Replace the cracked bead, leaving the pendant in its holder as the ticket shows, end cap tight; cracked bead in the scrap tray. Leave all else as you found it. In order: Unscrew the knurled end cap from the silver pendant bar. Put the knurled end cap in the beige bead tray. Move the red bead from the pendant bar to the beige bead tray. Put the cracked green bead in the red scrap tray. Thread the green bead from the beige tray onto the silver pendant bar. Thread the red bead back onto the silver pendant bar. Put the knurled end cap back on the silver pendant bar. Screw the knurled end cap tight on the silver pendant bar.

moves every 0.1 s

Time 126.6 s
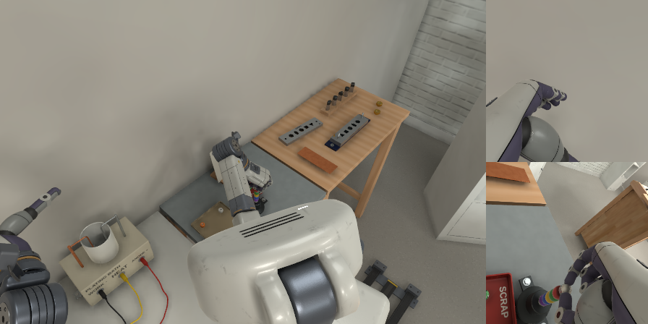C547 R511749451499600501598501481004t517533606i519559608m507545563r490543556l478542551e507718374 L401623347502503600599516497096t515512623i521394624m504394625r487393622l472396602e405691251

R497502498499538499500
R497502498499517499500
hold
hold
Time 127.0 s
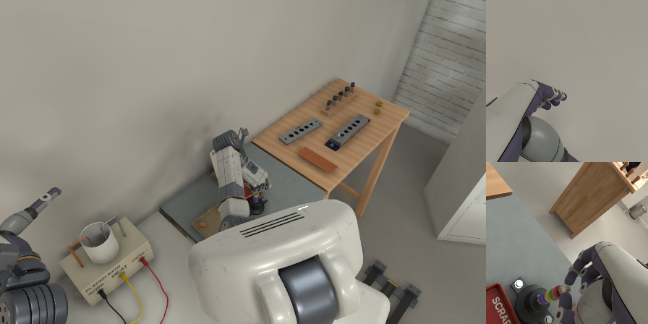C547 R510749450499600500591501458004t517533606i519559608m507545563r490543556l478542551e496709379 L402623347502503600599516497096t515512623i521394624m504394625r487393622l472396602e405691251

Rt502505498
hold
Rt501503499i500496498e496498499
Rt499500500i500499500
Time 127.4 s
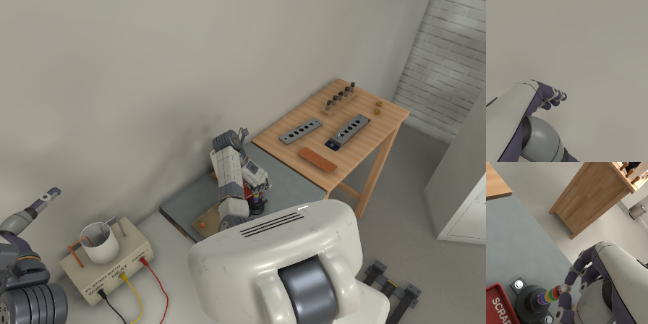C547 R510749450500600500591500458004t517533606i519559608m507545563r490543556l478542551e496708379 L401623347502503600599516497096t515512623i521394624m504394625r487393622l472396602e405691251

Rt499498500i500502500e494497498
Rt500495501i500504500
Rt500494500i499507500m500499503r500499502l500499501
Ri499506500m500499506r500496504l500500503
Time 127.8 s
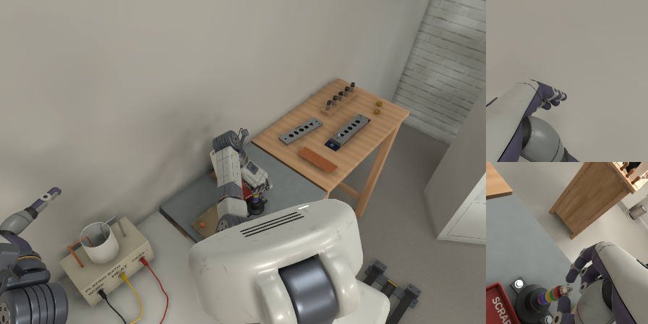C547 R510749450500600500591500459012t517527607i518564608m507544565r490542557l478541552e494708378 L402623347502503600599516497096t515512623i521394624m504394625r487393622l472396602e405691251

Rt500499500i499503500m500500506r500499505l500499503
Rm499500506r500499503l501498506
Rm499500505r500501505
Rm500500504l500500503e497498499
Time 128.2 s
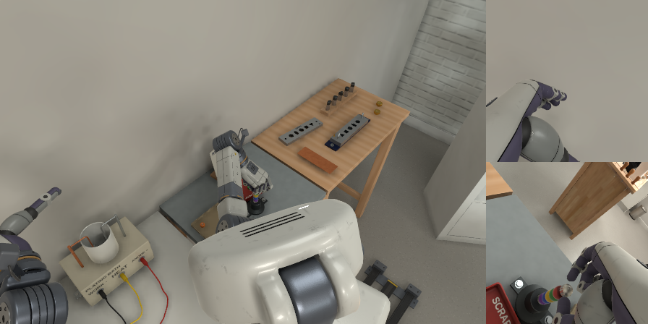C547 R510749450500600500591500459013t517527607i517566608m506543572r490541563l478539558e494708378 L402623347502503600599516497096t515512623i521394624m504394625r487393622l472396602e405691251

R501500501500488500500l500500502
R501500501500467500500r500500502
R501501500500450500500m500500501
R501500499501444500500r500499501l501500501e526536458
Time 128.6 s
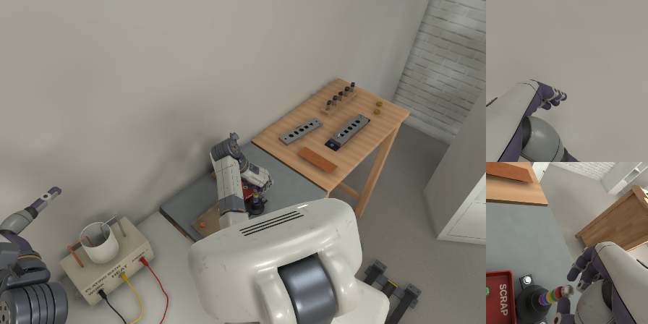C547 R510749451499600500600501494013t517527607i517566608m507544574r490541565l478539559e497714370 L401623347502503600599516497096t515512623i521394624m504394625r487393622l472396602e405691251

R501500499501443500500r500499501
R501500500500442500500
R501500502500443500500e556528476
R502500503501443500500e586525491
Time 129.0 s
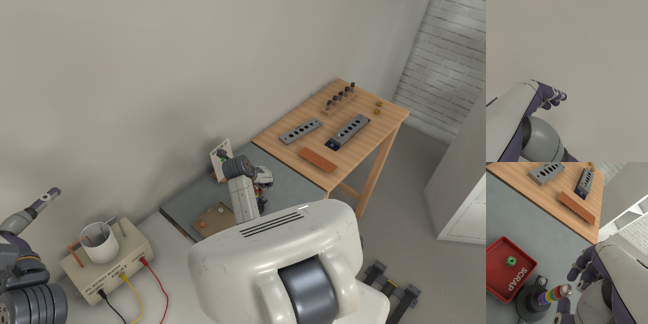C547 R510749451500600500569500573013t517527607i517566608m506544574r490540566l479539560e512726357 L401623347502503600599515497096t515512623i521394624m504394625r487393622l472396602e405691251

R502501502501443500500e605515503
R501501501500443500500e595503506
R500501500499443501500
R499500501499442501500
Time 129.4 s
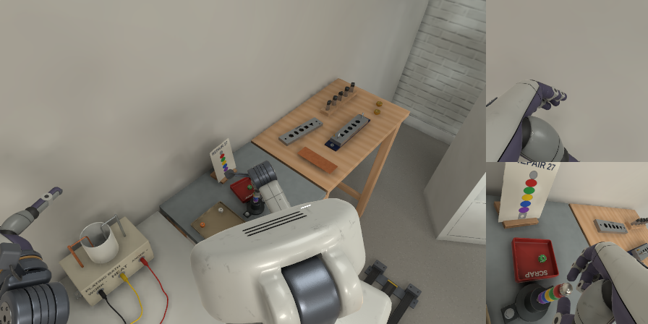C547 R510750451500600500497500600013t517527607i517566608m506544574r490540566l479539560e548729359 L402623347502503600599516497096t515512623i521394624m504394625r487393622l472396602e405691251

R499499502500443501500
R500499503500443501500
R501500503500443501500
R501500502500443501500e536468535
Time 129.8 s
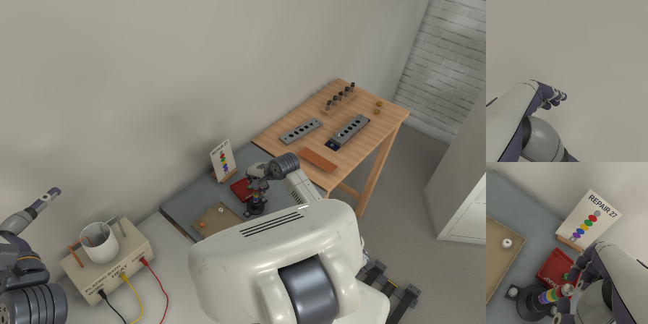C547 R510750451501600500428500569013t517527607i517566608m506544574r490540566l479539560e570720367 L402623347502503600599516497096t515512623i521394624m504394625r487393622l472396602e405691251

R500499502500444501500
R499499502499443501500e507471542
R499499502499443501500
R499499502499443501500
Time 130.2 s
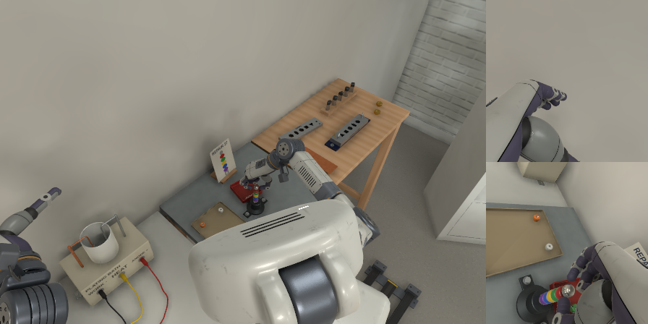C547 R509750451500600500400500499013t517527607i517566608m506544574r490540566l479539560e574709383 L402623347502503600599516497096t515512623i521394624m504394625r487393622l472396602e405691251

R500499501500443500500
R500498501500443500500
R501499500500443500500
R500498500500443500500
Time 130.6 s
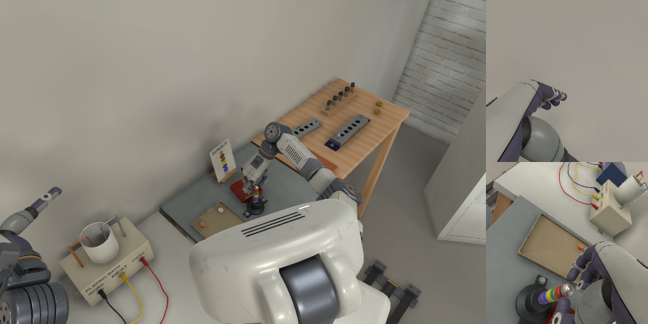C547 R509750451500600500430500429013t517527607i517566608m506544574r490540566l479539560e564698400 L402623347502503600599516497096t515512623i521394624m504394625r487393622l472396602e405691251

R500499500500455500500
R500498500500475500500
hold
hold
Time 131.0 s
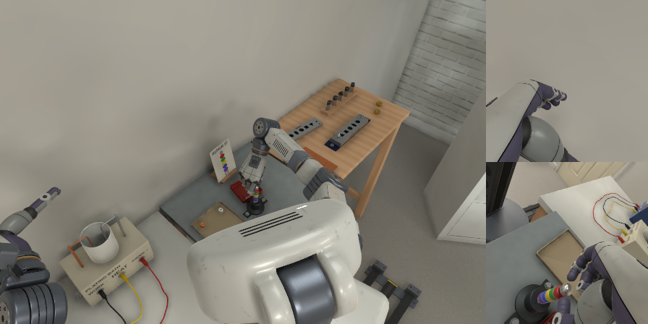C547 R509749451499600500456500410013t517527607i517566608m506544574r490540566l479539560e555694405 L401623347502503600599516497096t515512623i521394624m504394625r487393622l472396602e405691251

hold
Rt501505500i501495500
hold
Ri500495500
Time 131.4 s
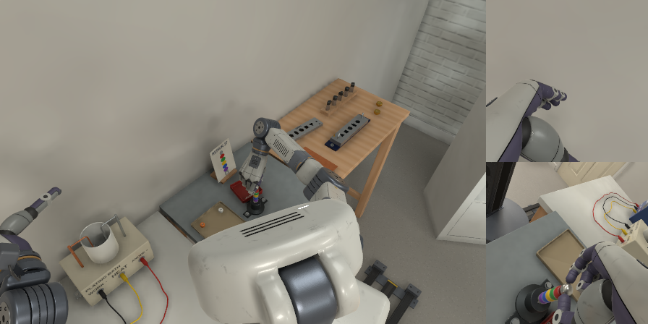C547 R509749451499600500455500410007t518531607i518562608m506544574r490540566l479539560e555694405 L401623347502503600599516497096t515512623i521394624m504394625r487393622l472396602e405691251

Rt500502499i500495500
Rt500502499i501495500
Rt500499499i500499499
Rt500502498i500497497m500500498r500500498l500500498
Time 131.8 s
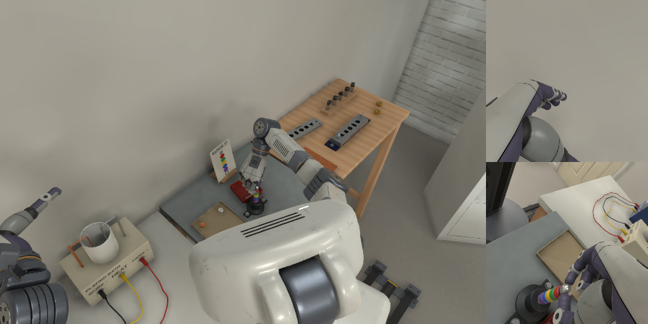C547 R509749451499600500455500411006t518531607i518559608m506544574r490540566l479539560e555694405 L402623347502503600599516497096t515512623i521394624m504394625r487393622l472396602e405691251

Rt501505497i501495496m500500497r500500497
R500500501500503500500m500500497r500500497l501500497
R501500501500522500500t500506498i501493498m500500497r500500497e519500494
R501501501500543500500m500500497r500500497l501500497
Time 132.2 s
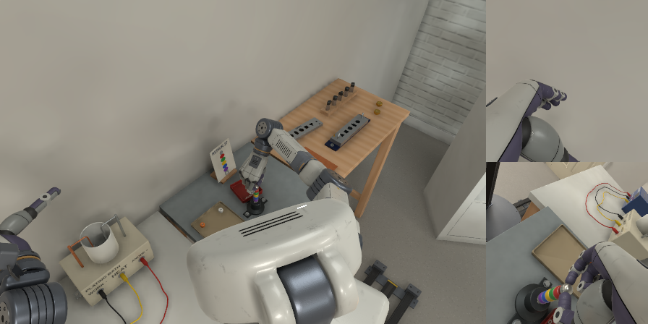C547 R509749451500600500440500420004t518533606i518559607m507544570r490540562l479539557e557694405 L401623347502503600599515497096t515512623i521394624m504394625r487393622l472396602e405691251

R502500501500555500500m500500497r500500497
R502501501500559500500t501506497i501493497m500500497r500500497l500500498
R501501501500559501500m500500497r500501497l500500498
R501501501500559501500
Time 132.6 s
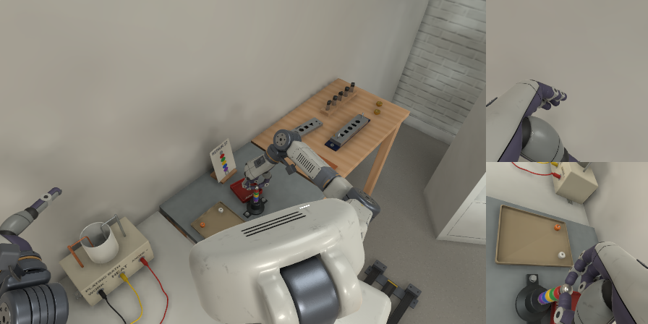C547 R509749452500600500401500485004t518533606i518559608m507544566r490540559l479539554e574699393 L402623347502503600599516497096t515512623i521394624m504394625r487393622l472396602e405691251

R502501501500557501500m500500497r500501498l500501498
R502501501500555500500
R502501500500554500500e507523465
R501501500500553500500m500501498r499501499l500501499
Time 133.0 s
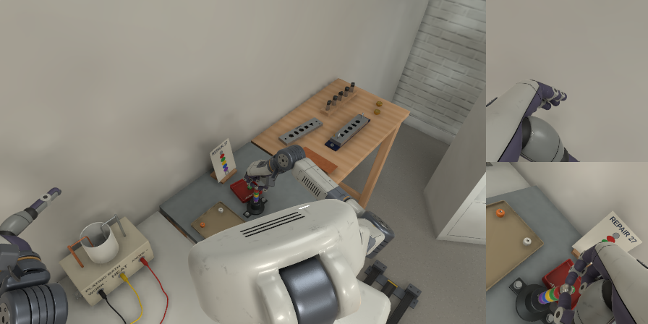C547 R510749452500600500417500556004t518533606i518559608m507544564r490541557l479540552e582707378 L402623347502503600599516497096t515512623i521394624m504394625r487393622l472396602e405691251

R501501500500555500500e480534467
R501501500500556500500
R501501499500558500500r500502499l500501499e449538473
R500501499500559499500e436535478
